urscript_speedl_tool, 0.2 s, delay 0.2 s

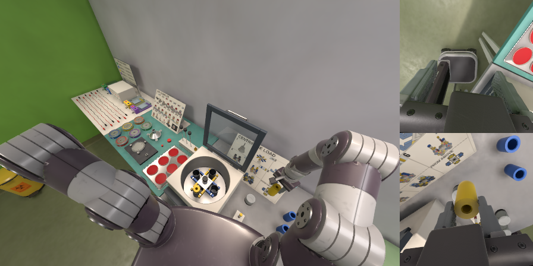R 406 701 270, 1 100 0, 44 -1 -90, 39. L -425 666 202, -1 100 0, 43 0 90, 94. Base. Camera 1733, 0 73 68, 100 0 0

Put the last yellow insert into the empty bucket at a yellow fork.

speedl(in_tool([-0.180, -0.135, -0.064, 0.00, 0.01, -0.04]), a=5) # right
rq_move(159) # right
speedl(in_tool([0.002, -0.001, 0.001, 0.00, 0.00, 0.00]), a=5) # left
rq_move(0) # left
set_base([0.000, 0.000, 0.00])
